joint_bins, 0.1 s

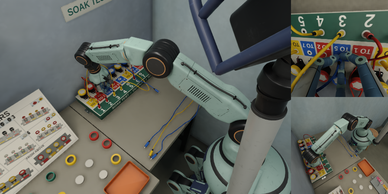R joints -13 47 52 -15 73 -43, 620 100 53, 1 -20 -98, 49 86 -17, 5, tips 0 -9 146, 12 2 145, -5 9 144. Torso joints 169. Base. Camera -1 489 781, 43 -49 -76, -77 -64 -3

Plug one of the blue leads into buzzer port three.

128 128 127 128 129 128 24 128 128 128 128 128 128 128 128 128 128 128 128 128
